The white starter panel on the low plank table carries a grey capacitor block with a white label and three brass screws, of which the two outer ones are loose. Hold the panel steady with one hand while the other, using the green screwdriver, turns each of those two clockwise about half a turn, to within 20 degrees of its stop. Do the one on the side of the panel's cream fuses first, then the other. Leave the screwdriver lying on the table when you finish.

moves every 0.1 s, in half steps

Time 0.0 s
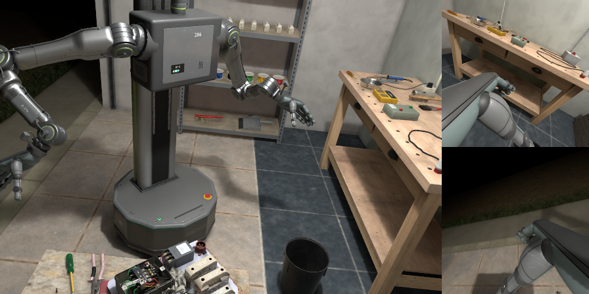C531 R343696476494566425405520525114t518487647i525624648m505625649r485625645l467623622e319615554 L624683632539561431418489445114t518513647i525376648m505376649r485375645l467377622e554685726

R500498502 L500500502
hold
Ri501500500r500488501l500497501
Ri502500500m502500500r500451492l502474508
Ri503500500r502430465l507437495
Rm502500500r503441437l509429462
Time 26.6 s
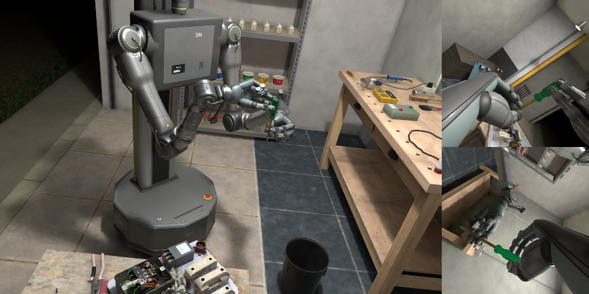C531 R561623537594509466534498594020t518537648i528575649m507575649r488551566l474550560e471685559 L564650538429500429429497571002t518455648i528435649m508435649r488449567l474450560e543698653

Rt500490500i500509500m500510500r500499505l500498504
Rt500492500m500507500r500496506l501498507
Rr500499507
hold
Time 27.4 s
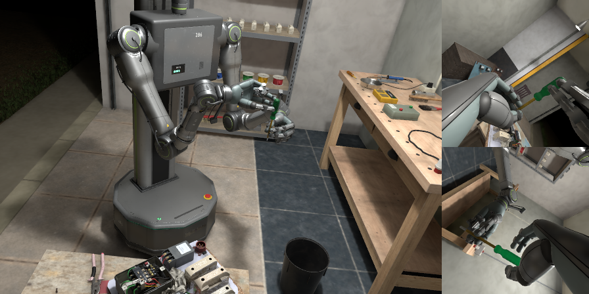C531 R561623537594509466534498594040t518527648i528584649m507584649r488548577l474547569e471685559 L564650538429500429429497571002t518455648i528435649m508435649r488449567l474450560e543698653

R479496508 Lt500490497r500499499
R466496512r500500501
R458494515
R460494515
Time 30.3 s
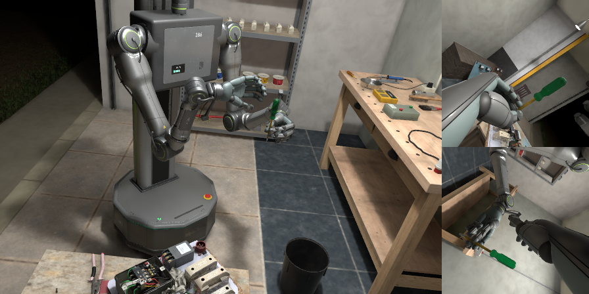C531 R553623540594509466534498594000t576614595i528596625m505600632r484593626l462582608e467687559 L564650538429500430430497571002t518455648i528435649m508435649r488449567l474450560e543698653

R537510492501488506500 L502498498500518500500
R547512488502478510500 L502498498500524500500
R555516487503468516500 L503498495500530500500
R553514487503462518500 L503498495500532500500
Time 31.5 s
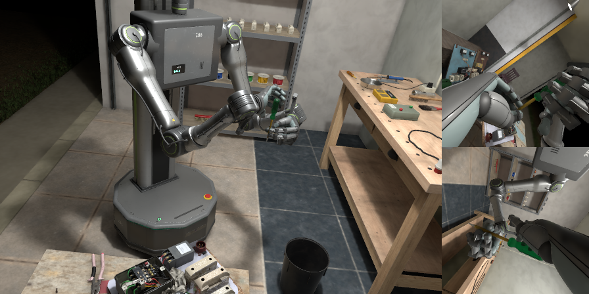C531 R575630537593532517483497599000t577614595i528596625m505600632r484593626l462582608e480665533 L564650538412500453453497588002t518455648i528435649m508435649r488449567l474450560e561692650

R522506496
R515504495i499489495m500487494r501488494l502491495
R509502494i499484492m500483491r501484491l502488492
R505500495i499485491m500484490r501484490l502488492
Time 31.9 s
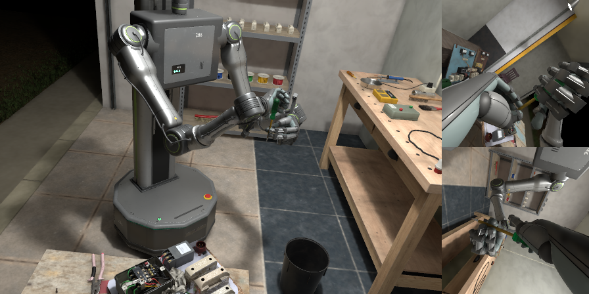C531 R578631537593532518482496598000t577614595i527586620m505589626r485583620l464574604e482664533 L564650538412500453453497588002t518455648i528435649m508435649r488449567l474450560e561692650

Ri500487490m500486489r501487489l501490491
Ri500489489m500487488r500489488l501491490
Ri500490488m500489487r500490487l500493490
Ri500492488m501491487r500492487l500494489
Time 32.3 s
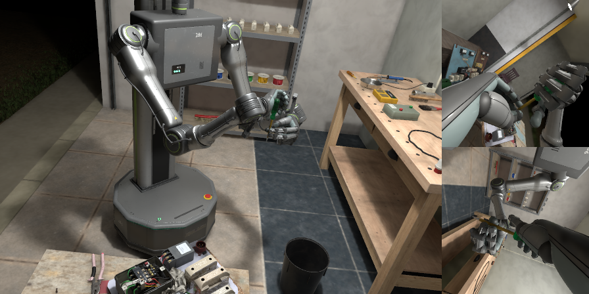C531 R579631536593532518482496598000t577614595i527570606m505572611r485567605l465561591e482663533 L564650538412500453453497588002t518455648i528435649m508435649r488449567l474450560e561692650

Ri500493488m501492486r500493487l500495489
Ri500493487m501492486r500493486l500495489
Ri500497495m500492486r500493486l500495489
Ri500503503m500493485r500494486l501496489
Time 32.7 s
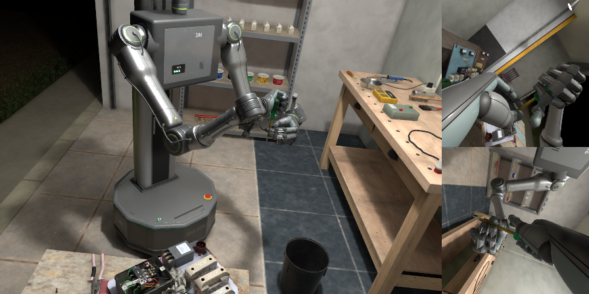C531 R579631536593532518483496598000t577614595i526562594m506561593r485557587l465555577e482663533 L564650538412500453453497588002t518455648i528434649m508435649r488449567l474450560e560692650

Ri500500499m499500500r500500501l501500500
Ri500500499m500501500r500501500l500500501
Ri500499498m500500499r500501500l499500500
Ri500499498m500500498r500500499l499500500
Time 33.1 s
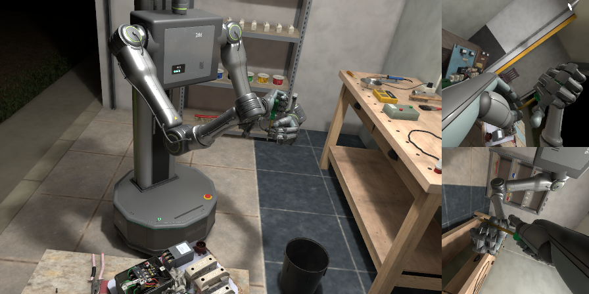C531 R579631536593532518483496598000t577614595i527563594m506559588r485556583l465554574e482663533 L564650538412500453453497588002t518455648i528434649m508435649r488449567l474450560e561692650

Ri500499497m500500498r500500498l500500499
Ri500499497m500500498
Ri500499497m500500497r500500497
Ri500499497m500500497r500500497l500500499
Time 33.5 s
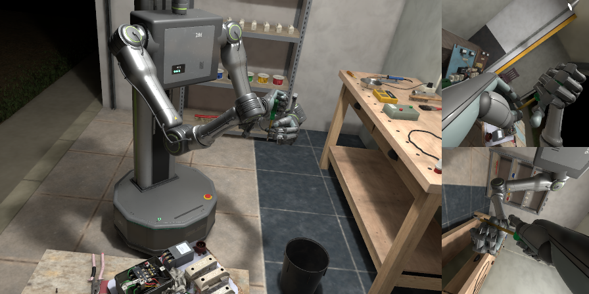C531 R579631536593532518483496598000t577614595i527562592m506559586r485556580l465554573e482663533 L564650538412500453453497588002t518455648i528434649m508435649r488449567l474450560e561692650

Ri500499497m500500497l500500499
Ri500499497m500500497r500500497l500500499
Ri500499497m500500497l500500499
hold
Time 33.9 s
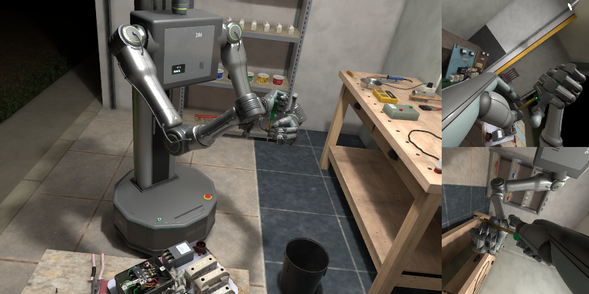C531 R579631536593532518483496598000t577614595i527560591m506558584r485556577l465554572e482663533 L564650538412500453453497588002t518454648i528434649m508435649r488449567l474450560e561692650

Ri500501501m500501504r500500505l500500504
Ri500502506m500505516r500502513l500502509
Ri500505509m500511524r500507523l500507517
Ri500509511m500508517
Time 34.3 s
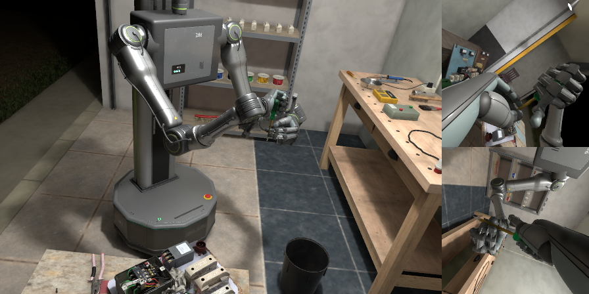C531 R579631536593532518483496598000t577614595i526562597m506562599r486558591l465556582e482663533 L564650538412500453453497588002t518454648i528434649m508435649r488449567l474450560e561692650

Ri500507508m500507510l500505508
Rm500504504r500503505 Lt500491497m499507497
Rr500503504
hold
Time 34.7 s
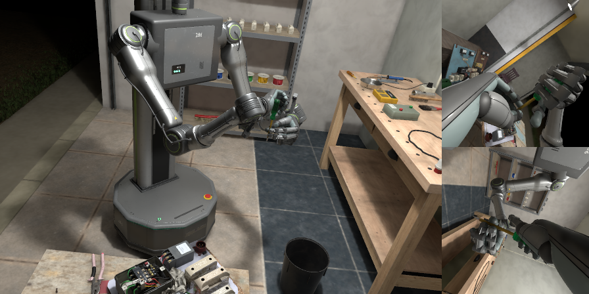C531 R579631536593532518483496598000t577614595i526569605m506570609r486564603l465560589e482663533 L564650538412500453453497588002t518455648i528434649m507435649r488449567l474450560e561692650

hold
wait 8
R498498500500502500500
R500498498502502502500i500498496m500497495r500498495l500498496
R499498494505506503500i500494488m500492486r500493487l500495489
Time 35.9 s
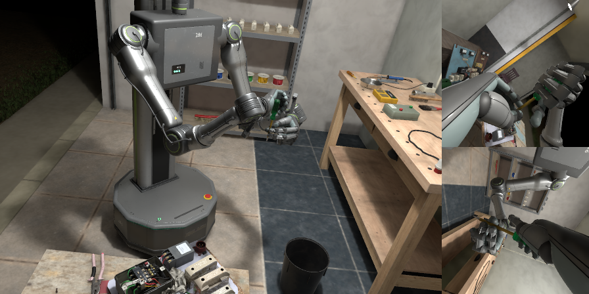C531 R579631536593533517483495599000t577614595i526568602m506569606r486564601l465559587e482663533 L564650538412500453453497588002t518455648i528434649m507435649r488449567l474450560e561692650

R501500492505506505500i500493488m500492486r500493487l500495489
R499500492505506505500i500493487m500492486r500493486l500496489
R499500494505504503500i500501502m500494485r500494486l500497489
R500498498502504502500i501500500m500501500r500500501l500500501
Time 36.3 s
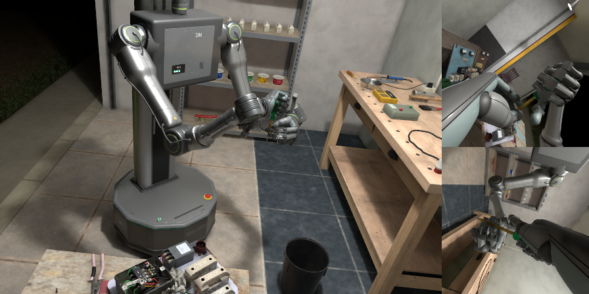C531 R579632534593535515487492599000t577614595i526562593m506559586r486555582l465554572e481663533 L564650538412500453453497588002t518455648i528434649m507436649r488449567l474450560e561692650

Ri500500499m500501500r500501500l500500501
R498498500i500499498m500500499r500500499l500501500
R498498500500500500500i500499498m500500498r500500499l500500499
Ri500499497m500500498r500500498l500500499
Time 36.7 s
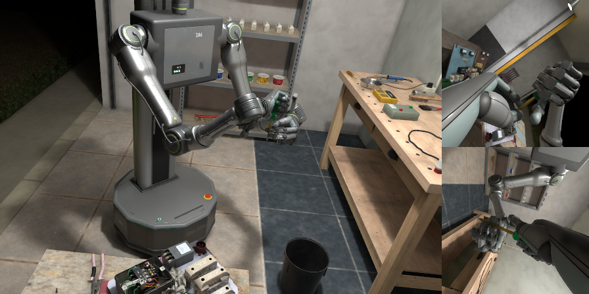C531 R579632534593535515487492599000t577614595i527561592m506560588r486556584l465554574e481664533 L564650538412500453453497588002t518454648i528434649m507436649r488449567l474450560e561692650

Rm500500498r500500498
Ri500499497m500500497l500500499
Ri500499497m500500497r500500497l500500499
Ri500499497m500500497r500500497l500500499
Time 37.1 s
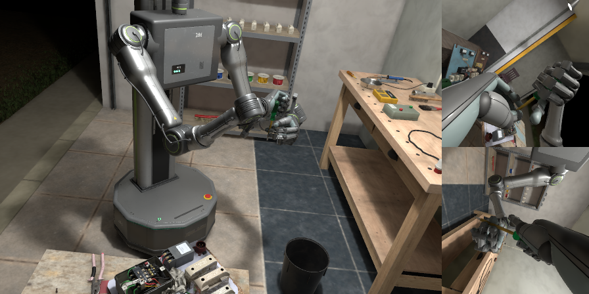C531 R579632534592535515487492599000t577614595i527560590m506560584r486556581l465554573e481663533 L564650538412500453453497588002t518454648i528433649m507436649r488449567l474450560e561692650

Ri500499497m500500497l500500499
Ri500499497m500500497r500500497l500500499 Lt499492498i499507498m500505498
Ri500499497m500500497l500500499
Ri500499497m500500497r500500497l500500499
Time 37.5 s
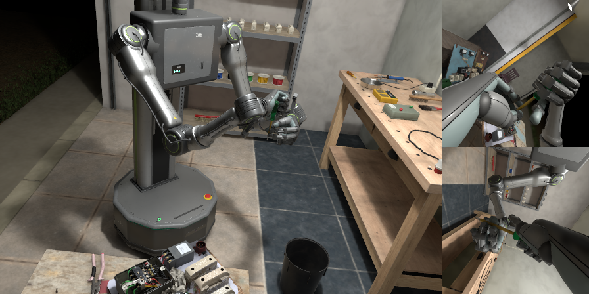C531 R579632534592535515487492599000t577614594i527559589m506560582r486556577l465554572e481663533 L564650538412500453453497588002t518454648i528433650m507436649r488449567l474450560e561692650

Ri500499497m500500497l500500499
Ri500499497m500500497r500500498l500500499 Lt499496499i499504499m500503499
Ri500499497m500500497r500500498l500500499 Lt500501500i500501500m500501500
Ri500499497m500500497r500500498l500500499 Li500499500m500499500
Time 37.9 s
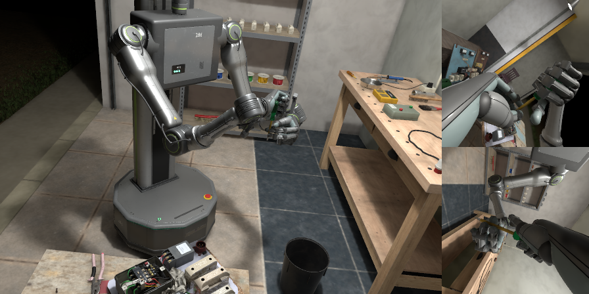C531 R579632534592535515487492599000t577614594i527558588m506559580r485556574l465554570e481663533 L564650538412500453453497588004t518455648i529432650m508435650r488449567l474450560e561692650

Ri500499497m500500497r500500498l500500499 Lt500501500
Ri500499497m500500497r500500498l500500499 Li500499499m500499499
Ri500499497m500500497r500500498l500500499 Lt500501500i500499500m500499500
Ri500499497r500500498l500500499 Lt500505500i500495500m500495500r500500501
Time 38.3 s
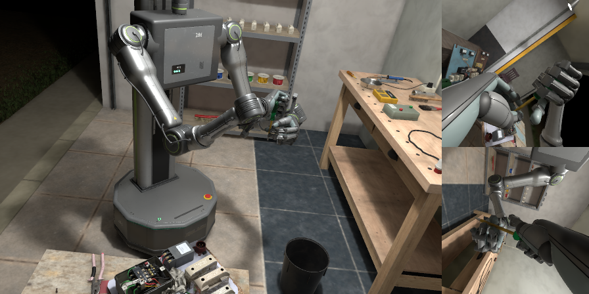C531 R580632534593535515487492599000t577614594i526557587m506558579r485556572l465554569e481663533 L564650538412500453453497588006t518456648i529431650m508433649r488449567l474450560e561692650

Rm500500497r500500498l500500499 Lt500508500i499492500m500491500r500500504l500501502
Ri500499496r500500498l500500499 Lt500511500i499491499m500489499r500503507l501502506
Rm500501496r500500498l500500499 Li500493499m500491500r500502504l500502504
Rm500501497 Lr500502506l501502506
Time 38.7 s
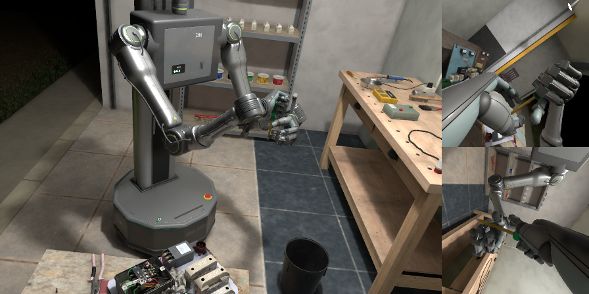C531 R580632534593535515487492599000t577614594i526555586m506557578r486555571l465554568e481663533 L564650538412500453453497588029t518467648i528421649m508421649r488451572l474453565e561692650

Li500499500r500501506l501501505
Rm500501497l500500499
hold
Ll500500501
Rr500500498l500500499 Ll500500501
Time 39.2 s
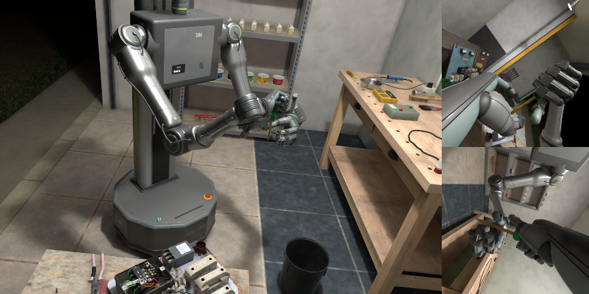C531 R580632534593535515487492599000t577614594i526555586m506556578r486555571l465554567e481663533 L564650538412500453453497588030t518468648i528420649m508420649r488452578l475454570e561692650

L503500504
L514502510
Rm500501497l500500499 L531506517
L549510528
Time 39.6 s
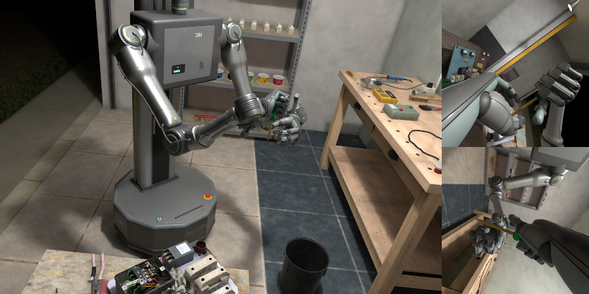C531 R579632534593535515487492599000t577614594i526555586m506556578r486555570l465554565e481663533 L567650539412500453453497588030t518468648i528420649m508420649r488452578l475454571e562692651

L563512536
Rl500500499 L572514540
L567512537
L554510531
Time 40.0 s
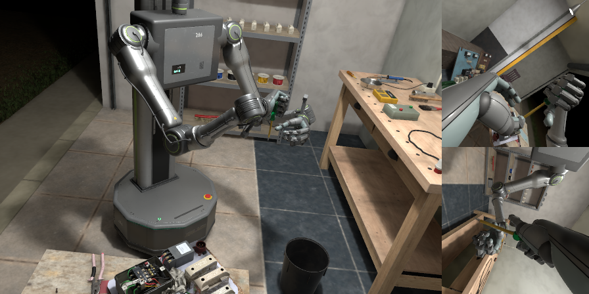C531 R580632534593535515487492599000t577614594i526555586m506556577r486555570l465554564e481663533 L579653545412500453453497588030t518468648i528420649m508420649r488452578l475454571e572689659

L536504520
Rl500500499 L518502511
hold
hold
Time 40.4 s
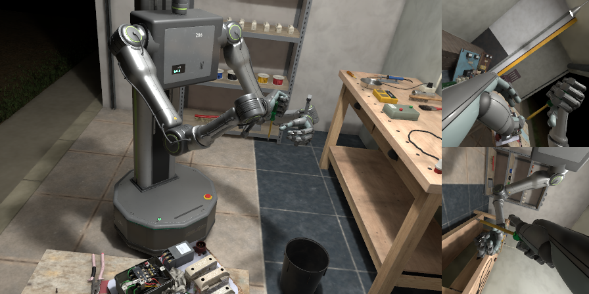C531 R580632534593535515487492599000t577614594i526555586m506556577r486555570l465554564e481663533 L582653547412500453453497588030t518468648i528420649m508420649r488452578l475454571e575687662

hold
R496498501l500500499
R496504501 L496504501
R496512501e500514498 L496512501e501514496
R496526501e502528498 L496526501e501528496
R498540500e502542498 L498540500e503544495
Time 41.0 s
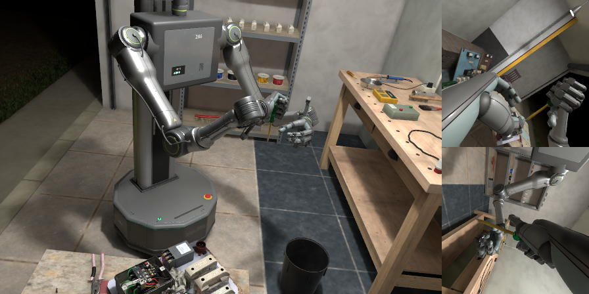C531 R579635534593535515487492599000t577614594i526555586m506556577r486555570l465554563e481665533 L582656547412500453453497588030t518468648i528420649m508420649r488452578l475454571e575689662

R498552500l500500499e500552498 L498552500e501552496
R498564500e498558502 L498564500e497558496
R496566501e498560502 L498566500e495558497
R496562501e498558502 L498562500e497556496
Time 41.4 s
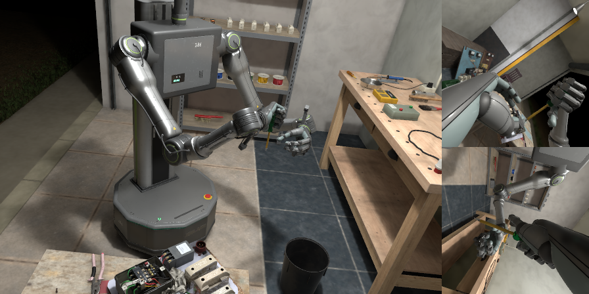C531 R579645534593535515487492599000t577614594i526555586m506556577r486555570l465554562e481675533 L582667547412499453453497588030t518468648i528420649m508420649r488452578l475454571e575698662

R496556501e500554500 L498556500e499554496
R498550500e502552498 L496550501e501552496
R498552500e502552498 L496550501e501554496
R498552500e502554498 L498552500e501554496
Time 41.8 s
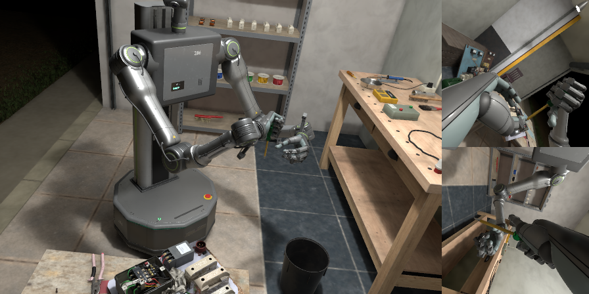C531 R579654534593535515487492599000t577614594i526555586m506556577r486555570l465554562e481684533 L582676547412500453453497588030t518468648i528420649m508420649r488452578l475454571e574707662

R498552500e502554498 L498552500e501554496
R498552500e502554498 L498554500e501554496
R496554501e502554498 L498554500e501554496
R496552501e502554498 L498550500e501554496
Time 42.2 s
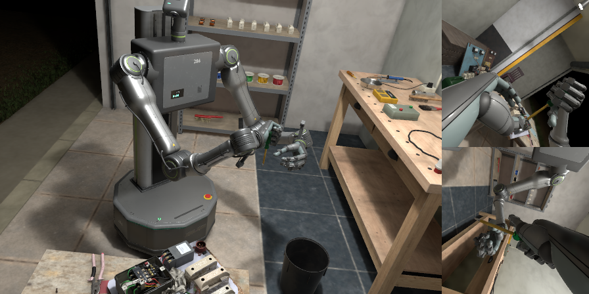C531 R580662534593535515487492599000t577614594i526555586m506556577r486555570l465554562e481693533 L582684547412500453453497588030t518468648i528420649m508420649r488452578l475454571e575716662

R496554501e500554498 L498552500e501554496
R498552500e502552498 L498552500e502554498
R498552500e502554498 L498554500e500554498
R498552500e502552498 L498552500e502554498
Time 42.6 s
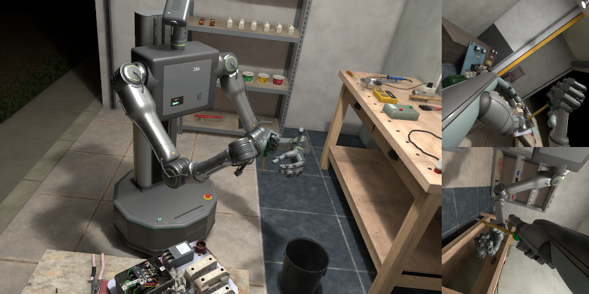C531 R579672534593535515487492599000t577614594i526555586m506556577r486555570l465554562e481701533 L582694547412500453453497588030t518468648i528420649m508420649r488452578l475454571e575725662

R498550500e502552498 L498552500e502554498
R498552500e502552498 L498552500e502554498
R498548500e502552498 L498548500e504554497
R498540500e503548493 L498538500e506552497
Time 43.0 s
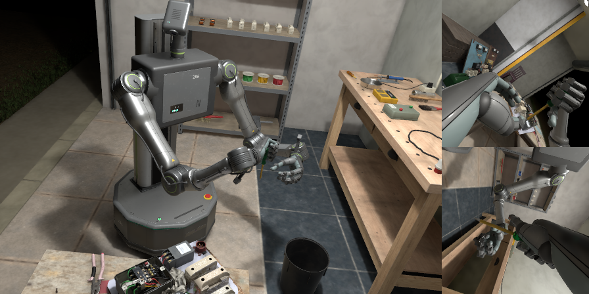C531 R580680534593535515487492599000t577614594i526555586m506556577r486555570l465554562e481710533 L582702547412499453453497588030t518468648i528420649m508420649r488452578l475454571e575734662

R496526501e503534493 L498526500e506538497
hold
hold
hold
hold
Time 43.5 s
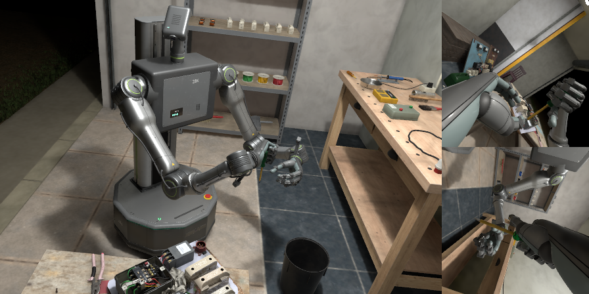C531 R579683534593535515487492599000t577614594i526555586m506556577r486555570l465554562e481715532 L582705547412500453453497588030t518468648i528420649m508420649r488452578l475454571e576738662

hold
Lt509496500i501491501m500498501
Lt538480495i503466499m500486504r500504509l500501503
Lt557457479i504435486m500448502r497482549l499498523
Lt550438460i502430473m498414482r491426563l488465551
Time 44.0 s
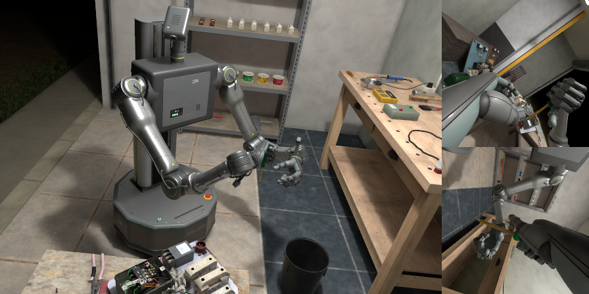C531 R579683534593535515487492599000t577614594i526555586m506556577r486555570l465554562e481715532 L582705547412500453453497588036t544457647i530398650m508410653r488455585l475454573e575739662

Lt516432448i501447470m497420469r491384531l477413536
Lt489448458i500474480r495402493l478407505
Lt487473478i500489489m499484486l488438479
Lt491490493m500494494l499479484
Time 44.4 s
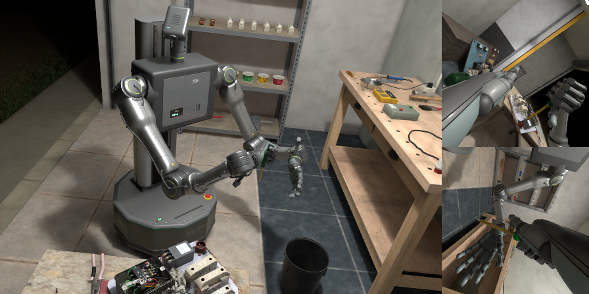C531 R579683534593535515487492599000t577614594i526555586m506556577r486555570l465554562e481715532 L582705547412500453453497588035t571379589i532331618m505321624r480337626l452360608e575739662

Lt495497500r499490490l500494494
R488496492
R476494480
R454492459498500500500l500500499 Lt501500500
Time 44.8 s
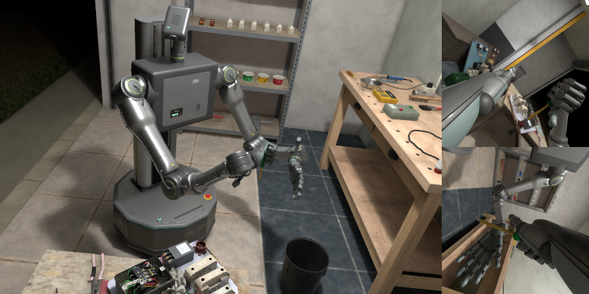C531 R578683533593535515487492599000t577614594i526555586m506556577r486555570l465554562e480715531 L582705547412500453453497588035t566376589i532330615m505318621r479328616l452354602e575739662

R433488439 Lt501500500
R413486422496498499500
R401484409496498499500 Lt501500500
R396486404496498499500i500500498m500500499r499500500l500500501 L499498492499500496500t501500500
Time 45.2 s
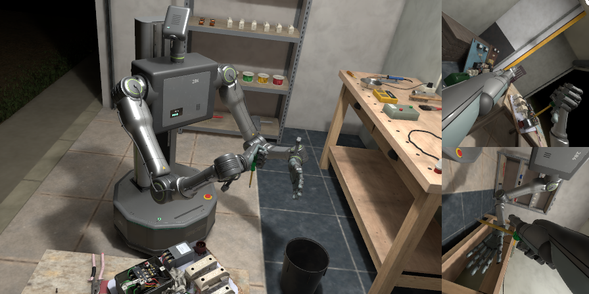C531 R566681522593535515487494599000t577614594i526555586m506556577r486555570l465553562e470713520 L582705547412500453453497588035t567377588i532330615m505318621r479328616l452354602e575739662

R394486401496498499500 L499498482498500490500
R392488401496498499500 L502500463499500480500t501500500
R391490399494498501500 L505502444497500470500t498499500
R392492401i500500496m500501496r501501497l500500498 L504504426498500462500
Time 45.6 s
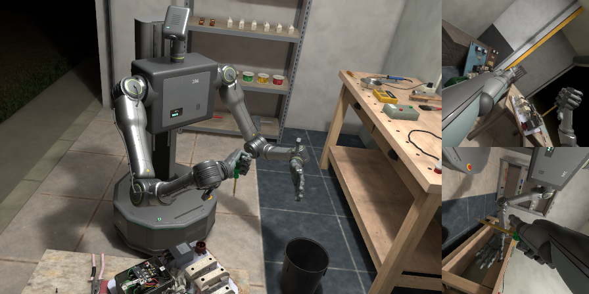C531 R549679506593535515486496599000t577614594i526555586m506556578r485555570l465553563e453709507 L583705542412507453453502588036t568377588i532330615m505318621r479328616l452354602e576737657

R392494401494500499500 L502506415496502456500
R392496401494500499500 L497508409498504452500
R392498401494498499500i500500496m500501496r500501498 L495510410498506452500
R392502403494498499500r500501498l500500499 L489512413500508451500t501501500
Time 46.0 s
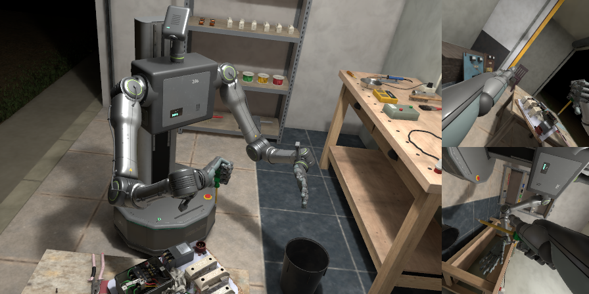C531 R534679491593535514485499599000t577614595i526555585m506555577r485554569l465553561e436702498 L583707530414525455456513589035t566376588i532330615m505318621r479328616l452354602e578732642

R392508403494498499500 L485514415500510451500
R392516405492498499500i500500496m500501496r500501498 L482514418500512451500t501500500
R392524405490498500500 L479516423500514451500
R397538410490498500500l500500499 L475520427500516453500t499500500
